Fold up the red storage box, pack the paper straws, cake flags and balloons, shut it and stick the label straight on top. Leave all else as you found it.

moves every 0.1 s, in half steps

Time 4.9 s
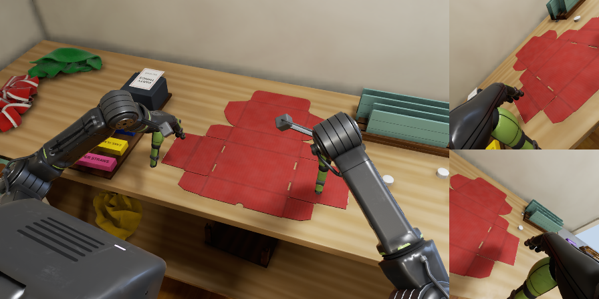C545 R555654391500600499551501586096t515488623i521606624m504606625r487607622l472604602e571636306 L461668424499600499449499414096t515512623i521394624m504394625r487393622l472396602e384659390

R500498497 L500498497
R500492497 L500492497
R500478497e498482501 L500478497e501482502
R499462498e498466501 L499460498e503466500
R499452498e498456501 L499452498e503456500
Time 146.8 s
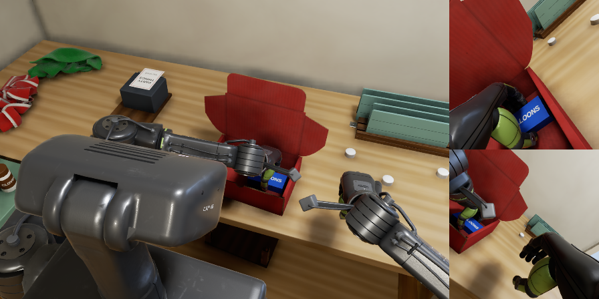C545 R563667378507597524524475594035t515522624i521571625m504572625r488572621l472574609e603640286 L527696423504600509456510411054t516489624i521419625m504419626r487419622l473421610e438636401

Li500497500l500494500
Ll500497500
L497490500t499500500l500498500
L496478498
L492456493
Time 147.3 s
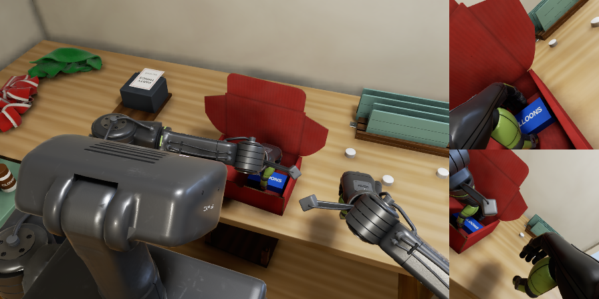C545 R563667378507597524524475594035t515522624i521571625m504572625r488572621l472574609e603640286 L527693423504600509456510411059t515491624i521416625m504416626r487415622l473414610e438635401

L483432488
L469420485
Re500498500 L449420485e456452508
L430438497498498501500e436458508
L411460514496498501500e416474505
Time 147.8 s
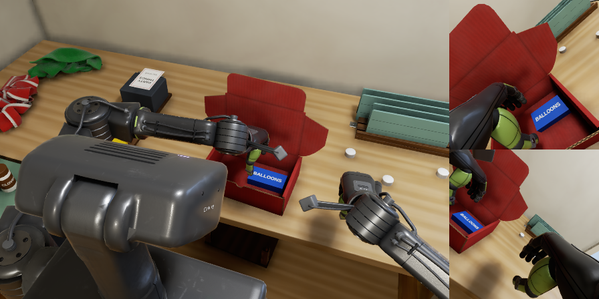C545 R563667378507597524524475594035t515522624i521571625m504572625r488572621l472574609e603639286 L515675421503600509457509410059t515491624i521416625m504416626r487415622l473414610e427625403

L397480529494498502500
L390490537496496501500
L390492537497496502500
L392494536495496504500e403492480
L391492538
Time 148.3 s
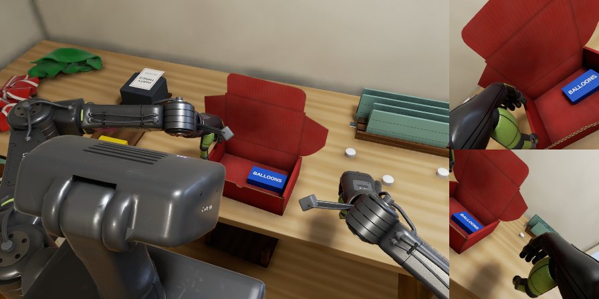C545 R563667379507597524524475594035t515522624i521571625m504572625r488572621l472574609e603639286 L486672430502600505460505409059t515491624i521416625m504416626r487415622l473414610e400624401

L391492538496498501500
L390494537494496502500
L390492537
L393494540497496502500e425496456
L394496542495496504500
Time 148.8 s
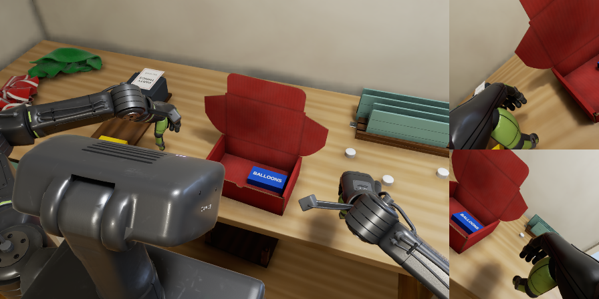C545 R563667378507597524524475594035t515522624i521571625m504572625r488572621l472574609e603639286 L456671440500600501463501407059t515491624i521416625m504416626r487415622l473414610e377624390

L395494543494496502500
L396496545494496502500
L396496548497494502500
L395498546495494504500
L396500545494496502500
